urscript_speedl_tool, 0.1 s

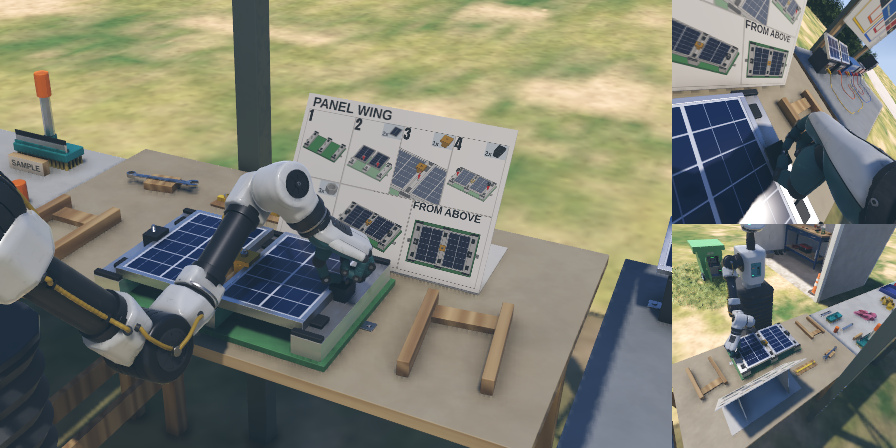R 29 741 1185, -1 100 0, 99 1 16, 2, tips 18 34 106, 18 58 108, 7 43 64, -10 41 57, -22 41 52. Base. Camera 811, 1 47 88, 100 -2 0

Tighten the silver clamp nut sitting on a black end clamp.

speedl(in_tool([0.004, -0.004, -0.007, -0.04, 0.00, 0.58]), a=5)
rq_move(255)
set_thumb([-0.002, -0.023, 0.014])
set_index([-0.006, 0.035, 0.022])
set_middle([0.000, 0.000, 0.000])
set_ring([0.001, -0.002, 0.018])
set_little([0.000, 0.000, 0.000])
set_base([0.000, 0.000, 0.00])
